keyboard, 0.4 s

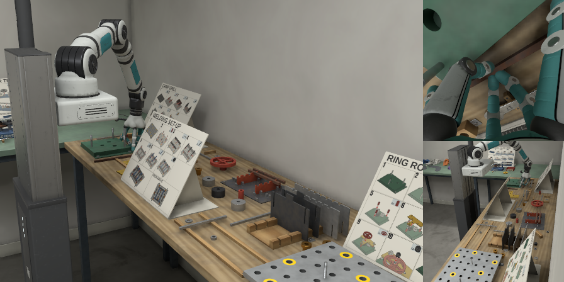R -376 640 2203, -11 99 -5, 89 12 44, 6, tips 0 -12 146, 100 -32 140, 6 9 145, -6 9 145, -98 -32 141. Base. Camera 654, 0 27 96, 100 -1 0

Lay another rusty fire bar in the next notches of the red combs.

> r17 x6 index -5 1 3 little 5 2 3
